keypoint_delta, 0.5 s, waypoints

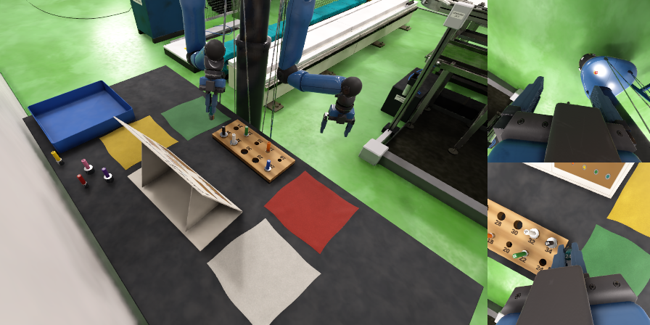R -112 649 858, -8 89 -44, -99 -1 17, 13. L 426 754 863, 0 100 0, -98 0 20, 94. Base. Camera 786, 2 75 66, 100 -3 0

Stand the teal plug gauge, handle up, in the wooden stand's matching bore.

R597504514498500504524501496 B500500500
